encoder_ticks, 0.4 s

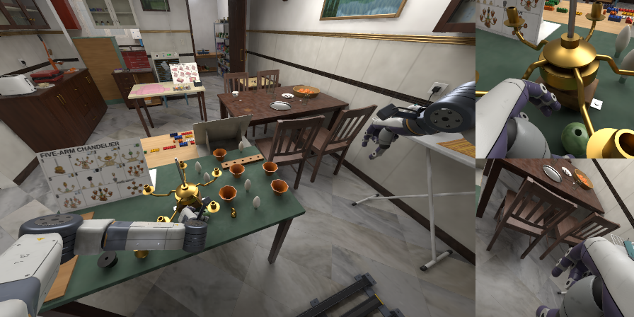R joints 97 80 -79 110 70 -74 41, 541 -418 1179, 9 -2 -100, 98 -17 9, 26, tips 15 18 124, 15 76 125, 7 43 74, -10 40 66, -21 39 59. L joints 57 40 -101 114 6 -93 165, 509 166 850, 52 -25 -82, -44 -90 0, 60, tips 15 -9 125, 24 -84 125, 6 -84 125, -10 -40 66, -21 -39 60. Torso joints 756. Base. Head 0 40. Camera 135 0 1478, 77 0 -64, 0 -100 0
3157,2958,1146,3305,2847,1206,2517,26,15,18,124,15,76,125,7,43,74,-10,40,66,-21,39,59,2692,2498,904,3345,2119,987,3921,60,15,-9,125,24,-84,125,6,-84,125,-10,-40,66,-21,-39,60,756,0,0,2048,2047,2500

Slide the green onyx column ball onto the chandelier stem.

3156,2959,1145,3306,2846,1206,2518,27,15,18,124,15,76,126,7,43,74,-10,41,66,-22,39,60,2607,2459,984,3250,2069,1033,3871,60,15,-10,124,24,-84,125,6,-84,125,-10,-40,66,-21,-39,59,757,0,0,2048,2047,2500
